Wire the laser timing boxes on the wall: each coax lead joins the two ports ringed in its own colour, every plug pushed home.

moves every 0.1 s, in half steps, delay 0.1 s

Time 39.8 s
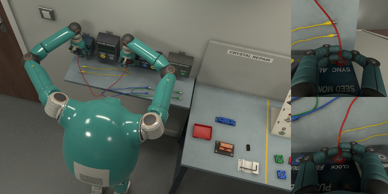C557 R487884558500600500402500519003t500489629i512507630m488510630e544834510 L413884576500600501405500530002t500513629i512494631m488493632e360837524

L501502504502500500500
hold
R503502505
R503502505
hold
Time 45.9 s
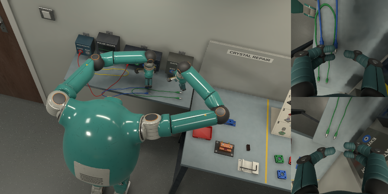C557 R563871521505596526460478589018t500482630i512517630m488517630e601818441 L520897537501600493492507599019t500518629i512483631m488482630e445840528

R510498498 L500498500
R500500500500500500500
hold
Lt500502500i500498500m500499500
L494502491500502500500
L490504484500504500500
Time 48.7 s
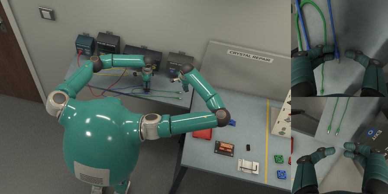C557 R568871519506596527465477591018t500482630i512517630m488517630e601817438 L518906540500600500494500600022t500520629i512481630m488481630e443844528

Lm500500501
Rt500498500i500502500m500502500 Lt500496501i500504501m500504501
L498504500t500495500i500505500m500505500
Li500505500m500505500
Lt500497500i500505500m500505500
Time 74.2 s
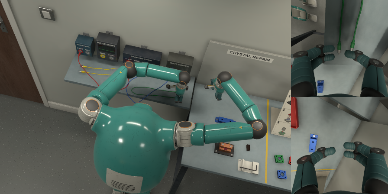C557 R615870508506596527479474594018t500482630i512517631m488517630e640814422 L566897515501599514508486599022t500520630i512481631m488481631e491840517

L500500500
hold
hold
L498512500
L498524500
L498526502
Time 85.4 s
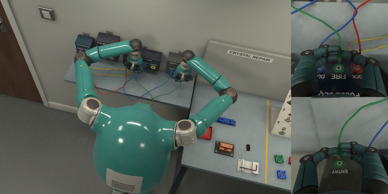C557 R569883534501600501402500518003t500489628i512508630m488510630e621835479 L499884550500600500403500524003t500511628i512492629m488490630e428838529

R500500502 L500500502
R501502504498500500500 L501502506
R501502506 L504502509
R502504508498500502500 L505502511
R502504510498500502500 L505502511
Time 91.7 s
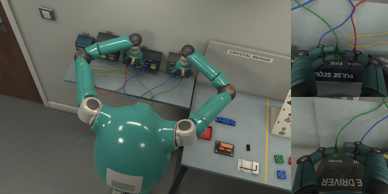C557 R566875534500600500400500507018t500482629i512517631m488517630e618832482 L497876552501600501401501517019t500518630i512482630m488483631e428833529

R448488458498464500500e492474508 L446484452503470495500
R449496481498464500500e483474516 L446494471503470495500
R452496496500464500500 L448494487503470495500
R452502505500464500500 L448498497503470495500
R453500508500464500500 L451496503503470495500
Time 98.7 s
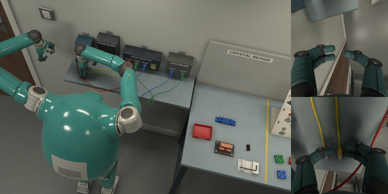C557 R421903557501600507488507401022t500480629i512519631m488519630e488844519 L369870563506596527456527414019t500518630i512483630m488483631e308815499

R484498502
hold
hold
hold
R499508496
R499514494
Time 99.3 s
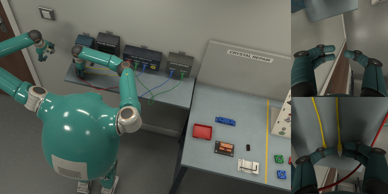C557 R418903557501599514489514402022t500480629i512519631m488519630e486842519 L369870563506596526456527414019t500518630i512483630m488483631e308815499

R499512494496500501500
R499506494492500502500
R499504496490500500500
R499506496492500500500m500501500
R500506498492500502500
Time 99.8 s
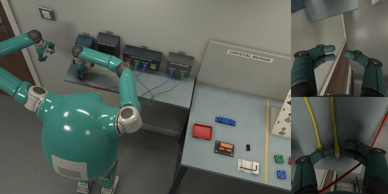C557 R417905556501600508488508401022t500480629i512519631m488519630e485844519 L369870563506596526456527414019t500518630i512483630m488483631e308815499

R502506498490500502500
R502506498492500500500m500501501
R500506498494500499500
R498504498496500501500
hold
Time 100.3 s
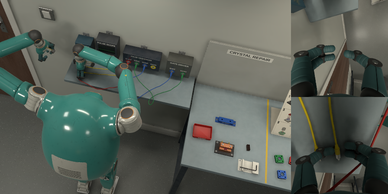C557 R417906555500600501488501401022t500480629i512519630m488519631e483845518 L369870563506596527456527414019t500518630i512483630m488483631e308815499

hold
hold
hold
R502502500i500501501
R504502499m500502501
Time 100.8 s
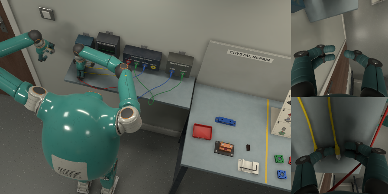C557 R417906555500600500488500401022t500480629i512518630m488518630e483846518 L369870563506596526456527414019t500518630i512483630m488483631e308815499

R504502501
hold
Ri500501501
hold
hold
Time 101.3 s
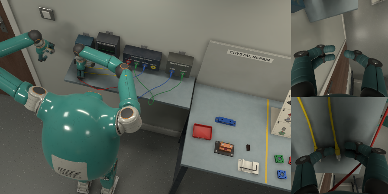C557 R418906555500600500488500401022t500480629i512519630m488519631e484846518 L369870563506596526456527414019t500518630i512483630m488483631e308815499

R502502500
hold
Rt500503500i500498501m500498500 Lt500502500i500498500m500498500
Rt500505500i500495500m500495500
hold
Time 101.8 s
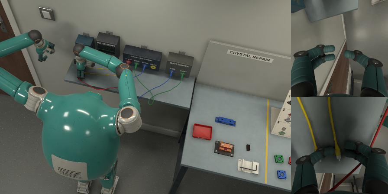C557 R418906555500600500488500401021t500480629i512519631m488519631e484846518 L369870563506596526456527414019t500519630i512482630m488482631e308815499

Rt500504500i500495500m500495500
Rt500503500i500495500m500495500
Ri500495500m500495500
Rt500498500i500495500m500500501
Ri500495500m500501500
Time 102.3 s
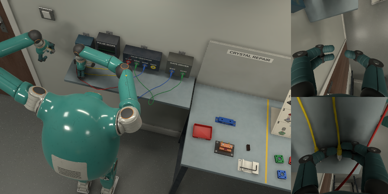C557 R418906555500600500488500401008t500486629i512510630m488512631e484846519 L369870563506596527456527414023t500520630i512481631m488481631e308815499

Rt500502499i500499499m500498499
Rt500512493i500493495m500490495
Rt500521486i500486490m500483490
Rt500523483i500482488m500481488
Rm500481488
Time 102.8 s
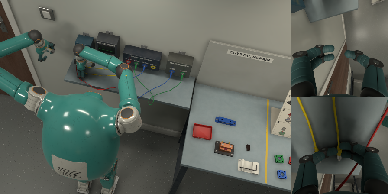C557 R418907555500600500488500401004t500488628i512508629m488510630e484846519 L369870563506596526456527414023t500520630i512481631m488481631e308815499

hold
R500498500t500521484m500480488
R508476498500502500500
R521448493500504500500i500481488
R543430489500512502500
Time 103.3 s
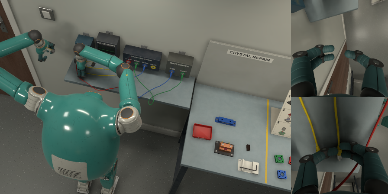C557 R419903554500600501487501401003t500489628i512508629m488510630e485845519 L369870563506596526456527414023t500520630i512481631m488481631e308815499

R562426482503522503500
R571426478503528503500
R572426474503530503500t500522483m500479487e583464496
R569426470503532503500
R564424467505532503500
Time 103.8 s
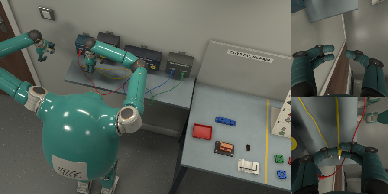C557 R434885550497600504468503405003t500489628i512507629m488510630e505837519 L369870563506596526456527414023t500520630i512481631m488481631e308815499

R560424464503534503500
R553424464503536503500e559440479 L502500500
R551426462503536503500e556432475 L522500497498496500500
R551424460505536503500e551440472 L548502494494490501500
R551428462503536503500e552436466 L570506491492486500500
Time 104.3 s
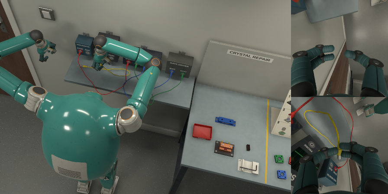C557 R451862539496599511437506423003t500489628i512507630m488509631e523823514 L372870562506597525458525413023t500520630i512481631m488481631e308816501

R551426464503534503500e551428460 L582502490492482500500
R553430462503534503500e550446458 L587502487492482500500
R557436461505536503500e550460456 L587504487490482500500
R563442461505536505500e552464449 L588502489490482500500
R569452460503536503500 L588506489490482500500
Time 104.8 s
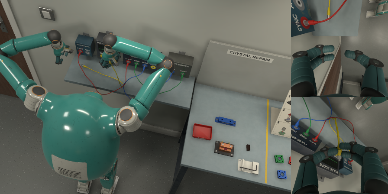C557 R466844529497598517415507448003t500489628i512507630m488509631e537808503 L395871559502598517473517405023t500520630i512481631m488481631e321825521

R575462461503536503500 L587506487491482498500
R578468462505534503500 L587504487491482498500
R584478461505534503500 L587502487490482500500
R590484462505536503500 L587502487490482500500
R592488461505536505500 L588504489489482498500
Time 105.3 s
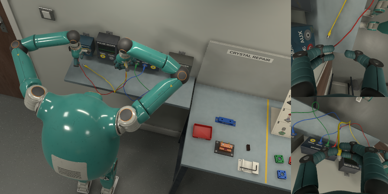C557 R485835520500598522403505476003t500489628i512507630m488509631e553803486 L416873555500600509488509401023t500520630i512481631m488481631e343829537

R594490461505536503500 L588504489489482498500
R594492463505536503500e547500389 L577504489492484500500
R592492463503534503500 L563504490494488499500
R581492466503530503500 L538502494496492499500
R566494473502526502500
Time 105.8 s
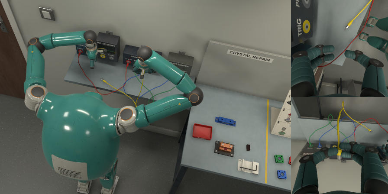C557 R513832509504596526401501512003t500489628i512507630m488509631e567804457 L439874552500600500504500400023t500520630i512481631m488481631e364831544

R540494485502516500500
hold
hold
hold
R500500500
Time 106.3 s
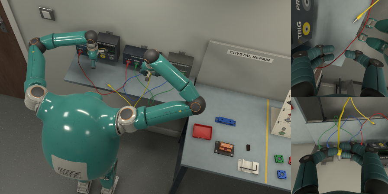C557 R520832506506596527402500522003t500489628i512507630m488509631e570805446 L440874552500600500504500400023t500520630i512481631m488481631e366831545

hold
hold
hold
hold
hold
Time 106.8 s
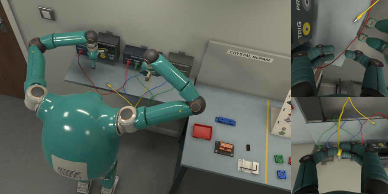C557 R520832506506596527402500522003t500489628i512507630m488509631e570805446 L440874552500600500504500400023t500520630i512481631m488481631e366831545

hold
hold
hold
hold
hold
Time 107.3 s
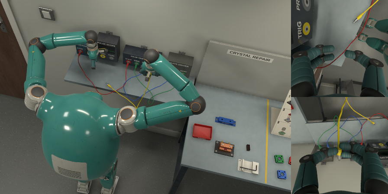C557 R520832506506596527402500522003t500489628i512507630m488509631e570805446 L439874552500600500504500400023t500520630i512481631m488481631e366831545

hold
hold
hold
hold
hold
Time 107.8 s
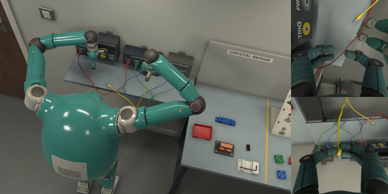C557 R520832506506596527402500522003t500489628i512507630m488509631e569805446 L439874552500600500504500400023t500520630i512481631m488481631e366831545

hold
hold
hold
hold
L512506491500512500500
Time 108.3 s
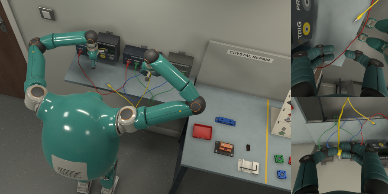C557 R520832506506596527402500522003t500489628i512507630m488509631e569805446 L439874552500600500504500400023t500520630i512481631m488481631e366831545

L526512480500524500500
L537518471500532500500
L540518469500536500500e534504505
L540520469500540500500
L540520469500540500500
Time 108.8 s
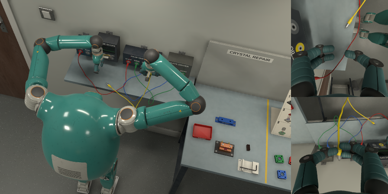C557 R520832506506596527402500522003t500489628i512507630m488509631e570805446 L448877545500600500479500402023t500520630i512481631m488481631e372832545

L540520469500538500500
L540520469500538498500
L540524469500538498500
L538532469500538500500
L531550475500530500500
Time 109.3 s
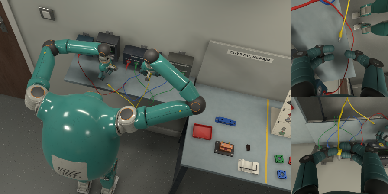C557 R520832506506596527402500522003t500489628i512507630m488509631e570805446 L458884537500600500445500417023t500520630i512481631m488481631e383835546

L521564483500520500500
L510558492
L503542497500502498500
L500522500
L500506500
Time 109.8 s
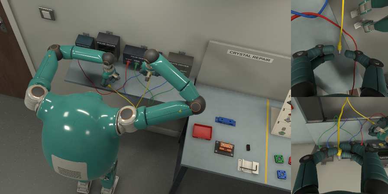C557 R520832506506596527402500522003t500489628i512507630m488509631e570805446 L462897533500600500435500424023t500520630i512481631m488481631e388843545

L500500500
hold
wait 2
L500514500500502500500
L500528498500504502500
L500536498
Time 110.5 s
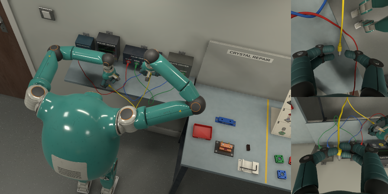C557 R520832506506596527402500522003t500489628i512507630m488509631e570805446 L462899533500600500434500425023t500520630i512481631m488481631e387844545

L500534498500502500500
L500528498
L500520498
L500510500
hold
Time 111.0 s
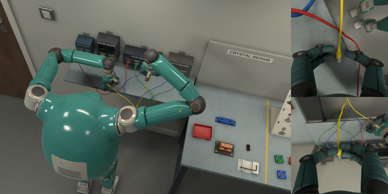C557 R520832506506596527402500522003t500489628i512507630m488509631e570805446 L462906533500600500433500426022t500520629i512481630m488481630e388849544

hold
Lt500494500i500504500m500505500
hold
Li500504500
Lt500497501i500504501m500504501
Li500504501m500504501
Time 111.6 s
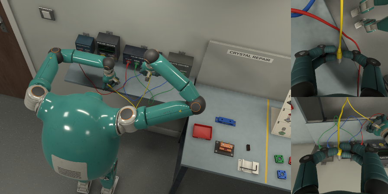C557 R520832506506596527402500522003t500489628i512507630m488509631e570805446 L462906533500600500433500426012t500515629i512485630m488485630e388849544

Lt500498501i500504501m500504501
Lt500497500i500505500m500505500
Lt500502500i500505500m500499500
Lt500500499i500501500m500501500
Lt500491494i500507496m500508496
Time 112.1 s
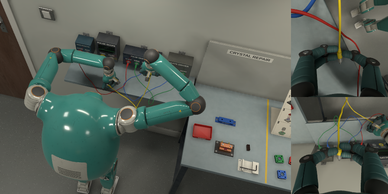C557 R520832506506596527402500522003t500489628i512507630m488509631e570805446 L462906533500600500433500426008t500514630i512490631m488489631e388849544

Lt500482488i500513491m500515491
Lt500477482i500518487m500520487
L500502500t500478483i500518488m500519488
Lt500479484
R501508506 L500484500
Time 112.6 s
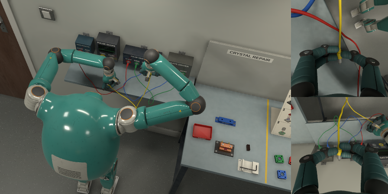C557 R520832506506596527402500522003t500489628i512507630m488509631e570805446 L462907533500600500433500426003t500511628i512491629m488490629e388849544

R504522518 L500454500i500518489
R504536528 L500424502e502450508
R505544534498500500500 L500404502
R506548536 L498400509502506502500t500478483i500518488m500520487
R506548536 L496406519506516501500
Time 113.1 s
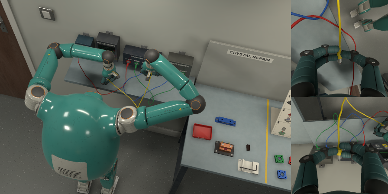C557 R521840512506596526402500522003t500489628i512507630m488509631e570807449 L462889533500600500433500426003t500511628i512492629m488490630e388840545

R506548536498500500500 L493428532510524500500
R506548536 L490454539513530501500
R506548538498498500500e502514518 L489474543515534501500
R508548537 L489480543515534501500
R506546538 L488484539513534501500
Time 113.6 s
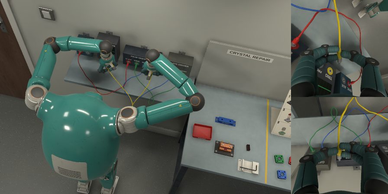C557 R523853522505597524402500521003t500489628i512507630m488509631e571812454 L460874543501599511416507446003t500510628i512492629m488490630e386829545

R506548536498500500500 L483488536511534502500
R506548536 L480492531507536503500
R506548536 L477496526501536504500
R504548536498500500500 L476500520499536504500
R504548536494500501500 L475504518497536507500
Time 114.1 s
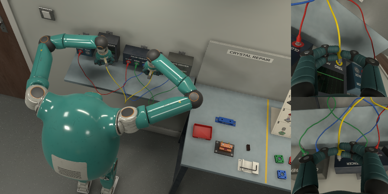C557 R524866531505597523402500521003t500489628i512507630m488509631e570817461 L455872552503599516403507477003t500510628i512492629m488490630e380827546

R499542533492498502500 L475506516497536507500
R493532526486498503500 L475506518495536507500
R490524521482498504500 L477510517493536506500
R494522518480498504500 L480520519489534506500
R500528516482498504500 L485530518489530505500
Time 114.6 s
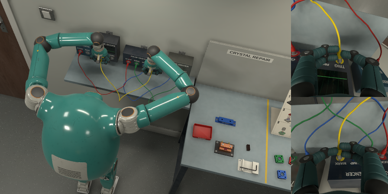C557 R523875538502599513402500519003t500489628i512507630m488509631e568824472 L449873556503599512400502507003t500510628i512492629m488490630e373829546

R502534518484500503500 L491538516489522505500
R502536516488500503500 L497538515493514504500
R501532514 L501534514496508501500
R502522508 L502524510
L501512504
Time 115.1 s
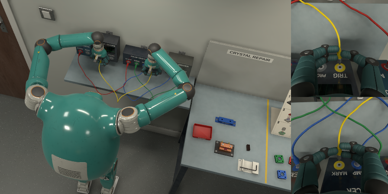C557 R523883542499600500402499519003t500489628i512507630m488509631e564829479 L447883560501600503403500525003t500510628i512492629m488490630e373834546

L500502500
hold
hold
hold
R501500504498500498500 L500500502
R502500508 L499500506498502500500
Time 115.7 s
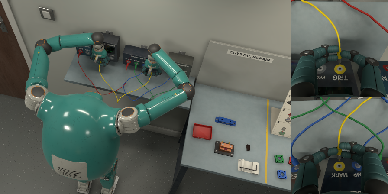C557 R523884543500600500402500519003t500489628i512507630m488509631e564829479 L447884561501600503403500525003t500510628i512492629m488490630e373835546

R502500510 L500500510
R505500511 L500500510498502500500e504492499
R505498511 L500498508500504500500
R502498510 L500498510
R502500510 L500502510
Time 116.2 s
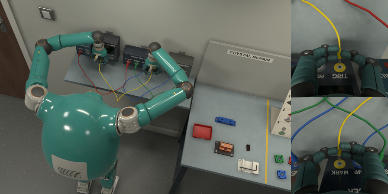C557 R524884545500600499402500519003t500489628i512507630m488509631e563829481 L447884563501600502404500527003t500510628i512492629m488490630e373834546

R502500510 L502500510
R502500510500498500500 L503498512
R503500512 L503498512
R503498512 L502500510
R503498512 L503500512
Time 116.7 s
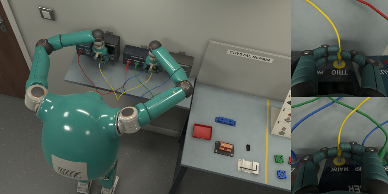C557 R524884548500600499402500518003t500489628i512507630m488509631e562830483 L447884566501600502404500528003t500510628i512492629m488490630e374834546

R503498514 L503498516500500500500
R504500518 L504500518
R504500520 L504500520
R505500521 L505500521
R507500523e492492510 L505500523
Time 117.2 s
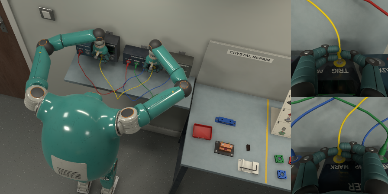C557 R525884549500600499402500518003t500489629i512507630m488509631e561830485 L448884567500600502404500528003t500511629i512491629m488490630e376834546

R508500525 L505500523
R508500529 L504500528
R509500533 L505500532
R510500537 L508502537
R502504510500500500500 L502504510
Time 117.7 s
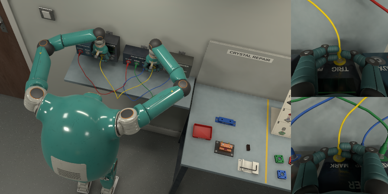C557 R525884550500600498402501517003t500489629i512508630m488509631e560830486 L448884568500600502404500528003t500511629i512491629m488490630e377834545

Rt500523481i500480486m500479486
L502504510497500503500
hold
L503502512498500500500
hold
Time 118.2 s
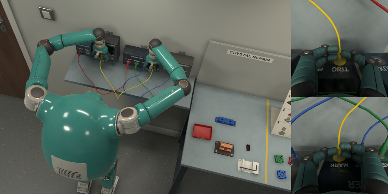C557 R525884550500600498402501517003t500488629i512507630m488509631e560829486 L448884568500600502404500528003t500511629i512491629m488490630e376834546

R503502505502502500500 L500500508
R502500498 L498500500
R501500494 L497500497
L497500497
R500502498 L498500498
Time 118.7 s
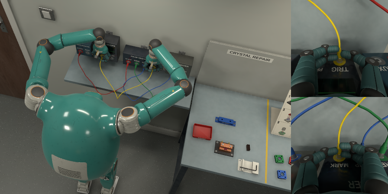C557 R525884550500600499402501518003t500488629i512507630m488509631e561829485 L448884568500600502404500528003t500511629i512492629m488490630e376834546

R500502502 L501500504
R503500505 L501500506
L501500506
hold
hold
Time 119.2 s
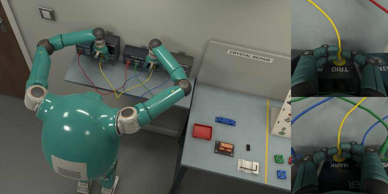C557 R525884550500600499402501518003t500488629i512507630m488509631e560829485 L448884568500600502404500528003t500511629i512492630m488490630e376834546

R500502502 L500500502
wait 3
Rt500522482i500481487m500480487 Lt500479483i500518489m500520488
Rt500514490i500490493m500489492 Lt500487490i500510494m500511493
Rt500501498i500503498m500501498 Lt500500498i500498499m500499498
Rt500494501i500509500m500508500 Lt500507501i500492501m500493501
Rt500493501i500510500m500508500 Lt500508501i500491501m500492500
Rt500493501i500509501m500507500 Lt500508501i500492501m500493501
